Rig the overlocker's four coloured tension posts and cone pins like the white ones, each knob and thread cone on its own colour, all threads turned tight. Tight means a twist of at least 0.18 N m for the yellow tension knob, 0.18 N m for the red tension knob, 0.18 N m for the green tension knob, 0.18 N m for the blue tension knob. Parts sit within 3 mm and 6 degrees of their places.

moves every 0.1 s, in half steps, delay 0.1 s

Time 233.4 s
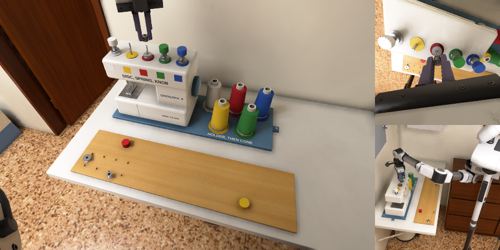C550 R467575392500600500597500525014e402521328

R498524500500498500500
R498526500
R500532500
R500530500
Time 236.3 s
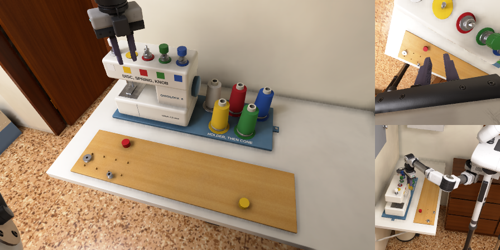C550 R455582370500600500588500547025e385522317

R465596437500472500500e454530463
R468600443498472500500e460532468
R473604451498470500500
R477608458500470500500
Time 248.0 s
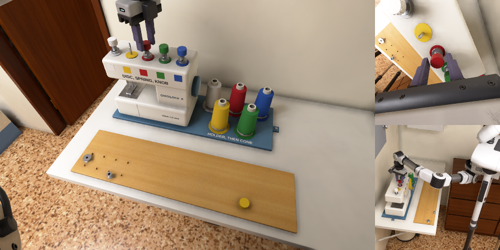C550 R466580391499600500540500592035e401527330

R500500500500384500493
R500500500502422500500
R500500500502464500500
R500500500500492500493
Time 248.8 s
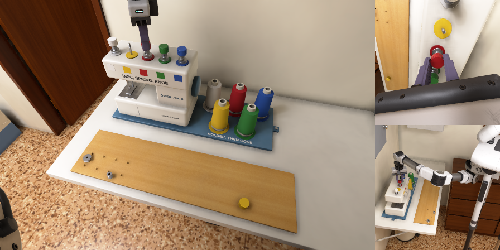C550 R466580391500600500484500599024e401524329

hold
hold
R500500500500548500500e500504502
R500500500500596500500
R500500500500622500500e494524505
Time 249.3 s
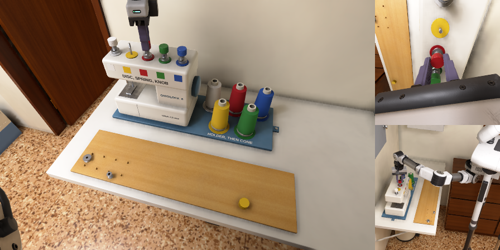C550 R466580391500600500504500600024e401524329

R500500500500622500500e496520504
R500500500500624500500
R500500500500624500500e498516504
R500500502498624500500
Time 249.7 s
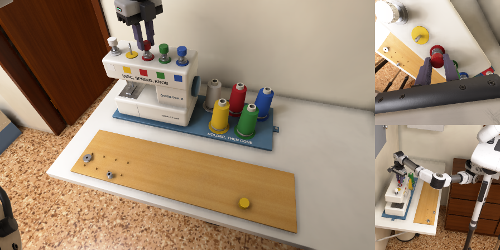C550 R466580391500600500578500562024e400529330

R500500502500624500500e500514504
R500500502500624500500
R500500502500624500500e500514504
R500500502500624500500
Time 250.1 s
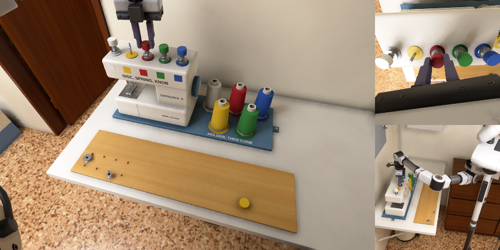C550 R466580391500600500596500471024e400533331

R500500502500624500500e500510502
R500500502500624500500
R500500502500624500500e500510502
R500500502500624500500
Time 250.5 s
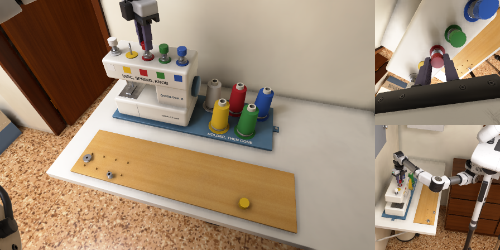C550 R466580391500600500550500414024e400535331

R500500502500624500500e500510502
R500500502500624500500
R500500500500624500500e500504500
R500500500500624500500
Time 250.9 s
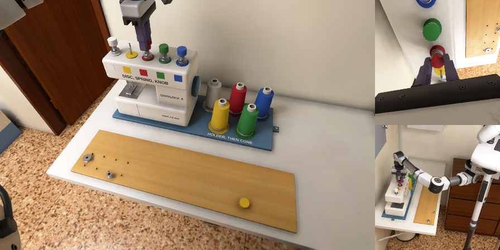C550 R466580391500600500467500405024e400538332

R500500500500624500500e500508502
R500500500500624500500
R500500500500624500500e502508504
R500500500498624500500e502506502
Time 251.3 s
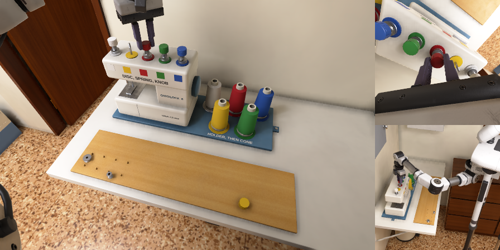C550 R466580391500600500407500463024e400539332

R500500500498616500510
R500500500500578500500
R500500500500536500500e500500500
hold
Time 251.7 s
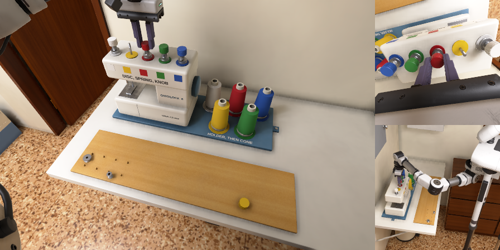C550 R466580391500600500404500529034e400541333

hold
hold
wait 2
R500500500500452500500e497466492
R500500500500404500500
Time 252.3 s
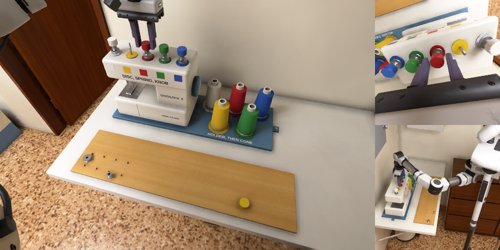C550 R466580391500600500404500529034e401541333

R498498500500378500500e497468492
R500500500500376500500
R500500500500376500500e500482496
R500500500500376500500
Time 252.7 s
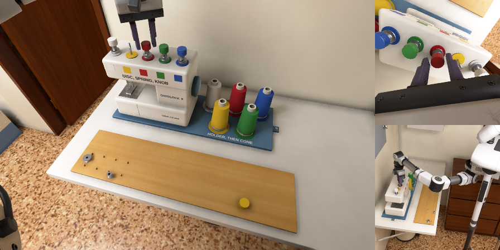C550 R466580391500600500409500458034e400535331

R500498500500376500500e500484496
R500500500500376500500
R500500500500376500500e502480496
R500500500500376500500
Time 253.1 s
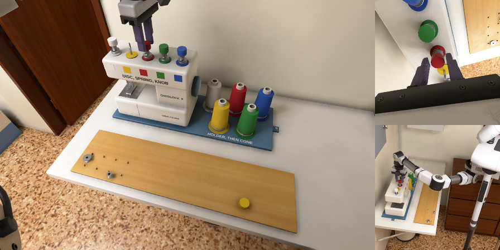C550 R466580391500600500473500404034e400532331

R500500500500376500500e502480496
R500500500500376500500
R500500500500376500500
R500500500500376500500
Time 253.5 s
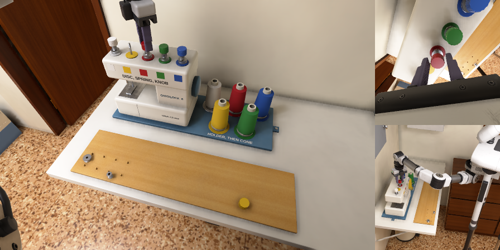C550 R466580391500600500555500417034e400528330

R500500500500376500500
R500500500500376500500e504482496
R500500500500378500500
R500500500500376500500e505474493
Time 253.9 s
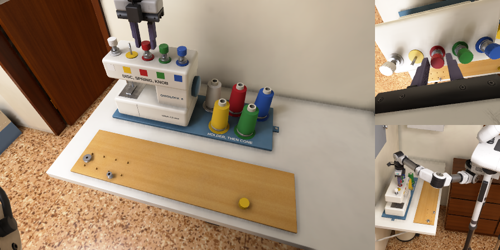C550 R466580391500600500599500488034e401526329

R500500500500376500500
R500500500500376500500
R500500500500376500500
R500500500500376500500e498500498
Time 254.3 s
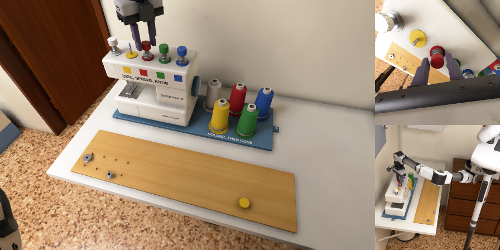C550 R466580391500600500574500567034e402522328

R500500500500376500500
R500500500500384500493
R500500500500422500500
R500500500500466500500
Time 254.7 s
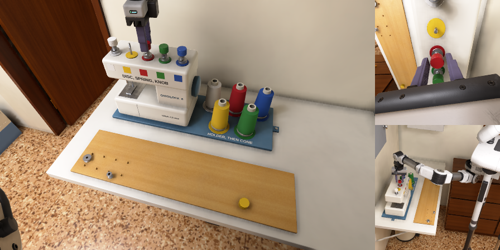C550 R466580391500600500499500600034e402521328

hold
R500500500500500500493
hold
hold
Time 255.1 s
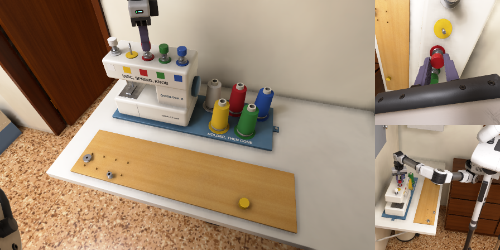C550 R466580391500600499484500599025e402521328

hold
R500500500502500500493
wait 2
R500500500500548500500
R500500500500596500500
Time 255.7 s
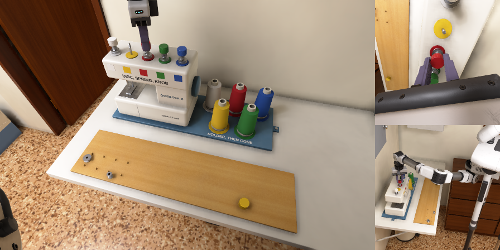C550 R466580391500600500484500599025e402521328

R500500500500622500500e495526507
R500500500500622500500
R500500500500624500500e496520504
R500500500500624500500
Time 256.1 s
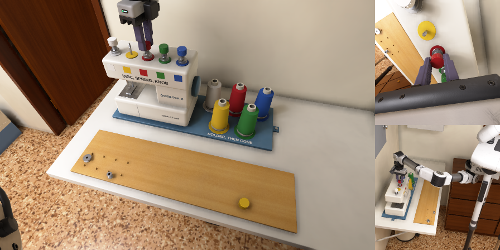C550 R466580391500600500554500584025e401526329

R500500500500624500500e498516504
R500500500500624500500
R500500500500624500500e498516504
R500500500498624500500
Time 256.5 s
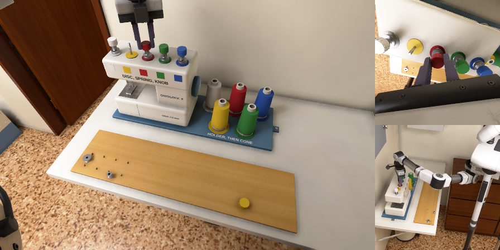C550 R466581391500600500599500514025e400530330

R500500500498624500500e500514504
R500500500500624500500
R500500500500624500500e500508502
R500500500500624500500
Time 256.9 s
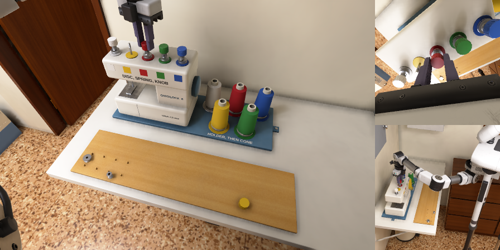C550 R466581391500600500568500426025e400534331

R500500500500624500500e500510502
R500498500500624500500
R500498500500624500500e500510502
R500498500500624500500
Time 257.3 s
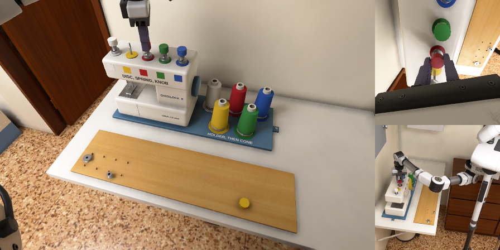C550 R466581391500600500488500401025e400537332

R500500500500624500500e502508504
R500500500500624500500
R500500500500624500500e502508504
R500500500500624500500e502504502
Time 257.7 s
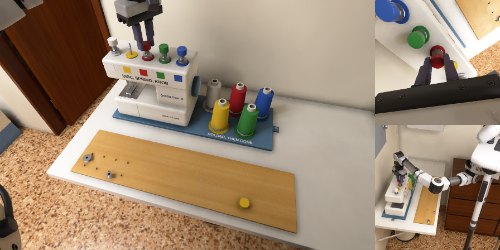C550 R466581391500600500424500435025e400538332

R500498500500624500500
R500498500500616500510e502504502
R500498500500578500500
R500498500500536500500
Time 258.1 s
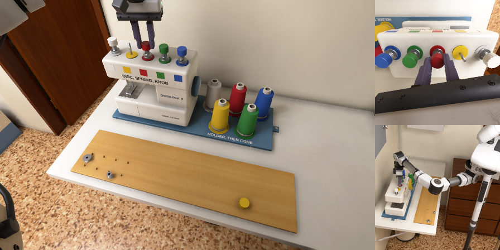C550 R466581391500600500401500514025e400540332

hold
hold
R500500500
hold
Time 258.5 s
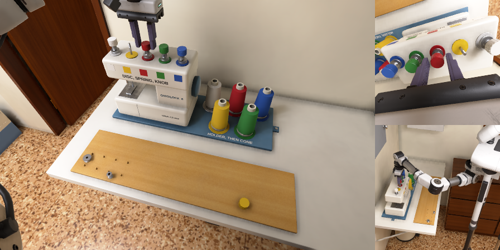C550 R466580391500600500404500529035e400540332

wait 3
R500500500500452500500
R500500500500404500500e500494500
R500500500500378500500
R500500500500376500500e500488498
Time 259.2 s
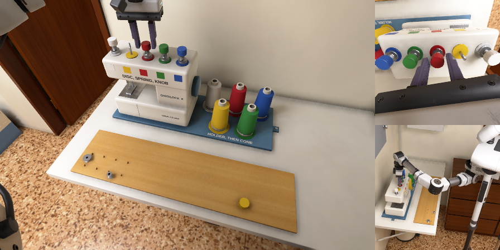C550 R466581391500600500400500499035e400540332

R500502500500376500500
R500500500500376500500e500488498
R500500500500376500500
R500500500500376500500e500486498
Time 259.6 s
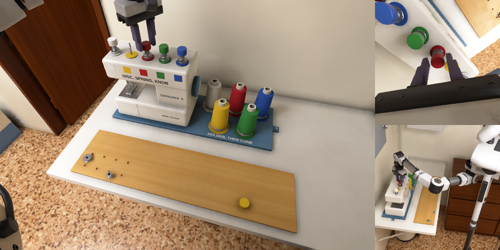C550 R467581391500600500444500417035e400537332

R500500500500376500500
R500498500500376500500e500484496
R500500500500376500500
R498500500500376500500e500484496
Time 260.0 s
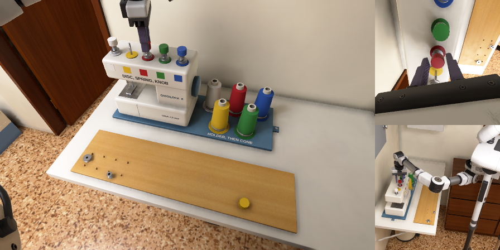C550 R467581391500600500516500401035e400535331

R500500500500376500500
R500500500500376500500e500484496
R500502500500376500500
R500500500500376500500e502480496
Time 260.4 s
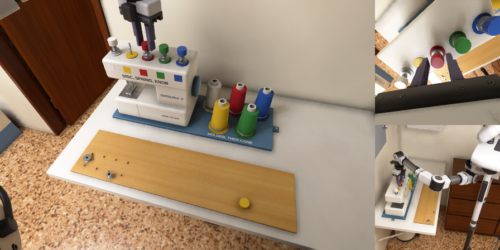C550 R467581391500600500585500447035e400533331

R500500500500378498500
R500498500500376498500e499480494
R500500500500376500500
R500498500500376500500e504478496
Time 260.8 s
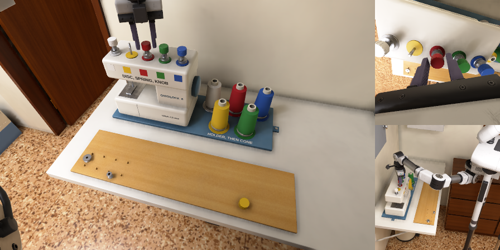C550 R466581391500600500595500530035e400530330

R500502500500376500500
R500500500500376500500e503476494
R500500500500376500500
R500500500500384500493e503476494
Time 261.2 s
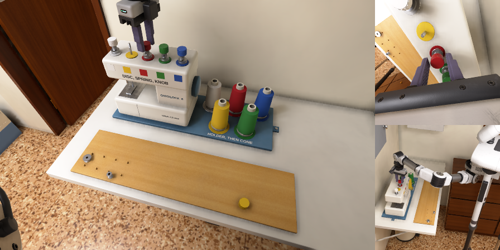C550 R466581391500600500540500592035e401525329

R500500500500422500500
R500500500500466500500
R500500500500494500493
R500500500500500500493
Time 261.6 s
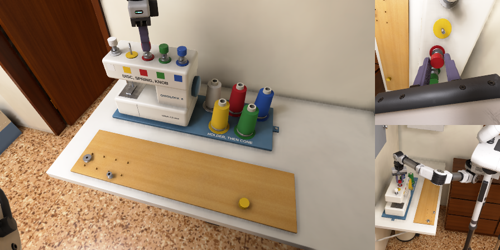C550 R466581391500600500484500599025e402522328

R500500500500500500493
hold
R500500500500500500493
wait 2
R500500500500548500500
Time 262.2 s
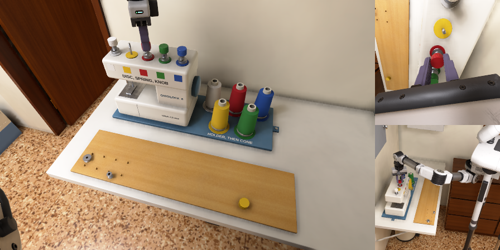C550 R466581391500600500484500599024e402522328

R500500500500596500500e496518504
R500500500500622500500
R500500500500624500500e496520504
R500500500500624500500
